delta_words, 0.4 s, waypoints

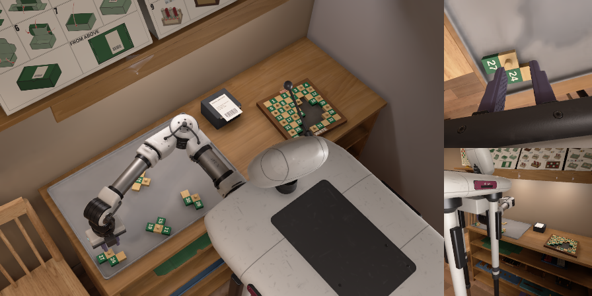R -318 1524 679, 1 100 0, 85 -1 53, 30. Base. Camera 1593, 2 82 57, 100 -3 0

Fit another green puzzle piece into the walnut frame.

R left 12 down 10 near 11 ccw 1
